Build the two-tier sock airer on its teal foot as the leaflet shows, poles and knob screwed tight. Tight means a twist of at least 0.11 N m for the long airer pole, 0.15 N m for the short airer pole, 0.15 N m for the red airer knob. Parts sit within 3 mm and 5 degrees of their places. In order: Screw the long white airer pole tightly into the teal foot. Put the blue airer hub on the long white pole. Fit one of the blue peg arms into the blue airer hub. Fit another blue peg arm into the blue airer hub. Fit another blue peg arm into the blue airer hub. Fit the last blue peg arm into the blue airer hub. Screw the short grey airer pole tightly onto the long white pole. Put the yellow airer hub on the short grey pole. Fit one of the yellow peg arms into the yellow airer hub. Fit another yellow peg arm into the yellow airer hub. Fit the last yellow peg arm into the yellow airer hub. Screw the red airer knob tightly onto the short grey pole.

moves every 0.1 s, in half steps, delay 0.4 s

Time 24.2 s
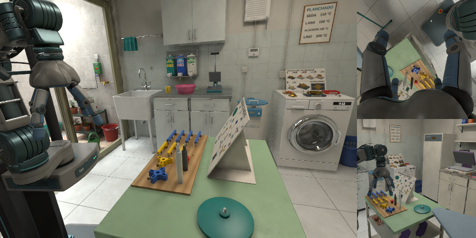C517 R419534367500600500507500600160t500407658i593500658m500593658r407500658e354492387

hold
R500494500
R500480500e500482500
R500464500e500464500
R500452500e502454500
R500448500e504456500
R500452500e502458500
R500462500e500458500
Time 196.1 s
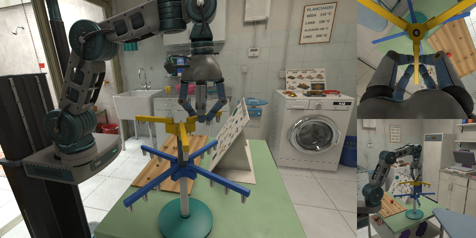C517 R514535369499600500519500598016t500482655i517500656m500517656r482500656e444484379

R500498500t500496500i504500500m500504500r496500500
R500482498
R500464500t500497500i503500500m500503500r497500500
R499448506500498500500t500499500r499500500
R499440512500494500500t500497500i504500500m500504500r497500500
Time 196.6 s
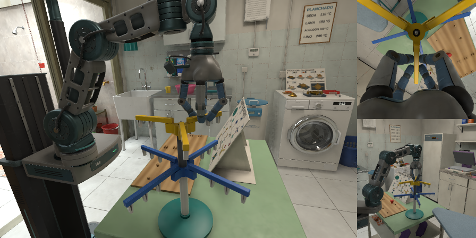C517 R514535369499600500519500598021t500480656i520500656m500520656r479500656e444484379

R495454529500486500500t500496501i504500501m500504501r497500501
R492480547500480500500t500495501i505500501m500505501r495500501
R488518567500478500500
R485548576500478500500t500497501i503500501m500504501r496500501
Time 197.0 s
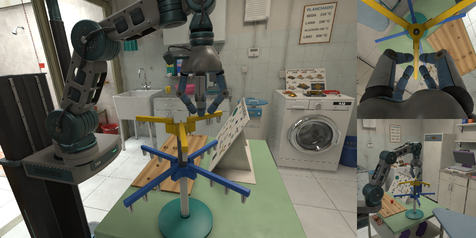C517 R514527370500600500518500598027t500477656i523500656m500523656r476500656e446484380

R487560570500480500500
R490558559500484500500i502500500m500502500e479498508
R493556551502486500500
R491558549502486500500t500499500i502500500m500501500r499500500
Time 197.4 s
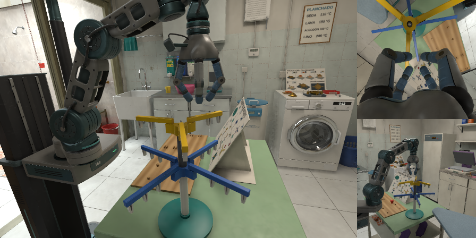C517 R512526381500600500504500600037t500472657i528500657m500528657r472500657e442481384

R489562555502486500500i501500500
R488570561500486500500
R486578568500482500500t500499500i501500500m500501500r499500500e500554502
R485590578502478500500
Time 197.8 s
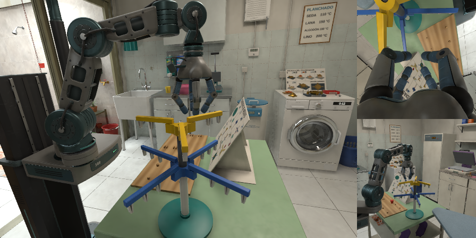C517 R510539393500600500492500600040t500470657i530500657m500530657r470500658e438481386

R476608591502476500500t500498500i502500500m500502500r498500500
R481610596502476500500t500499500e496612541
R488600588502476498500t500498500m500502500r498500500e488744588
R479604574502474498500t500499500i501500500e487740592
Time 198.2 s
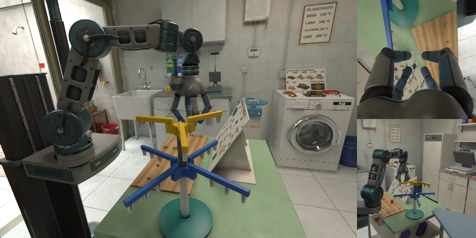C517 R508553405499600500481500598042t500469657i531500657m500531658r469500658e438487388

R468614589504472500500t500498500i501500500e484700584
R468612589504470502500t500499500i501500500m500501500r499500500
R483578552502474500500t500499500i502500500m500502500r499500500
R496554524502478500500
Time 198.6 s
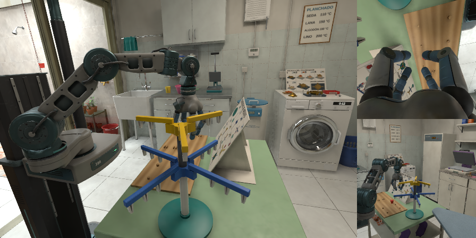C517 R506571420500600498466502594046t500467657i532500657m500532658r467500658e439513399

R496544518500482500500m500501500r499500500
R497532512500488500500
R500520504500494500500
R500510500
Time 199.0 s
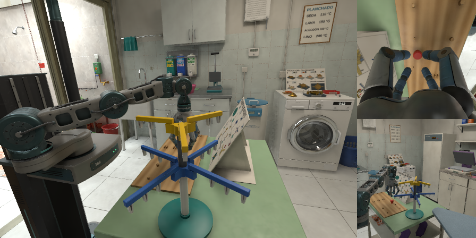C517 R501591435500600500448499585049t500466657i534500658m500534658r466500658e437537408

R500504500
hold
hold
R502512498
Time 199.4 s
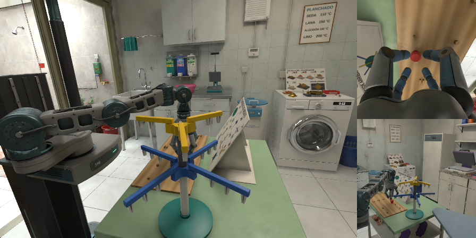C517 R501597437499600500441500581049t500466657i534500658m500534658r466500658e437541408

R502526498500500498500
R502532498
R502530498
R504524500
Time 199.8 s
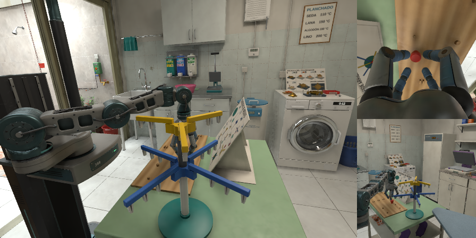C517 R501598437499600500442500581049t500466657i535500658m500534658r466500658e437542408

R500518500t500506500i494500500m500494500r507500500e498516484
Rt500512500i488500500m500488500r513500500e499484470
R496502498t500512500i488500500m500487500r513500500
Rt500503499i497500499m500497499r502500499e502486484
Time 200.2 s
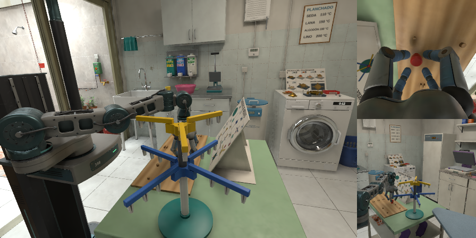C517 R502604437500600500441500581049t500466657i535500658m500534658r466500658e437548408

Rt500505497i492500496m500491496r509500496e502482484
Rt500510495i484500492m500483492r517500492e502480484
Rt500515493i477500489m500477488r523500488
Rt500514494m500478489r522500489e503476486
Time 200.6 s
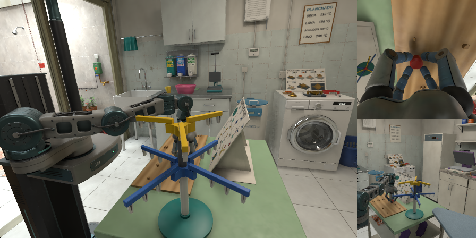C517 R501606437500600500441500581030t500476658i525500658m500525658r476500658e437548406

Ri479500490e503476486
Re503476486
Re503476486
Re505484485
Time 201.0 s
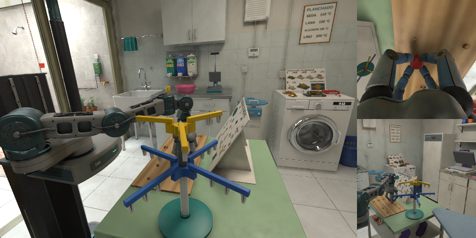C517 R501606437500600500441500581027t500478656i523500656m500524657r477500657e437549406

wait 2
Re500482498
Re498458498
Re498438500
Re498428502
